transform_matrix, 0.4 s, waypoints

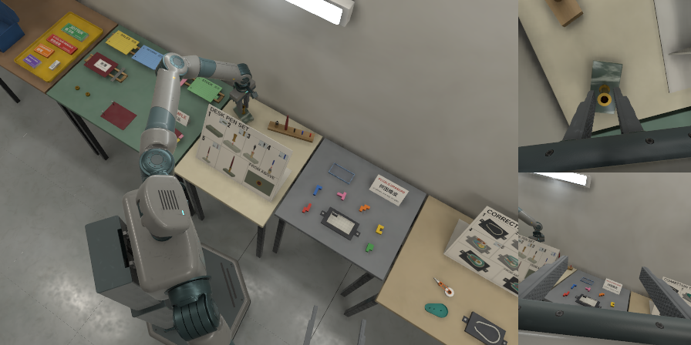R 457 -368 496, 58 81 -7, 81 -57 12, 128. L 500 678 64, 0 0 -100, -87 -49 0, 32. Base. Camera 175 -392 1738, 16 39 -91, 95 -32 2
right matrix: -0.052 0.810 0.584 0.457 0.126 -0.575 0.809 -0.368 0.991 0.115 -0.072 0.496; gripper: 0.128
left matrix: 0.491 -0.871 0.003 0.500 -0.871 -0.491 -0.003 0.678 0.004 -0.001 -1.000 0.064; gripper: 0.032
base: 0.000 0.000 0.000

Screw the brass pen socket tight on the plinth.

right matrix: -0.053 0.810 0.584 0.457 0.125 -0.575 0.809 -0.367 0.991 0.116 -0.071 0.496
left matrix: -0.162 -0.987 0.001 0.500 -0.987 0.162 -0.006 0.679 0.006 -0.002 -1.000 0.064; gripper: 0.000
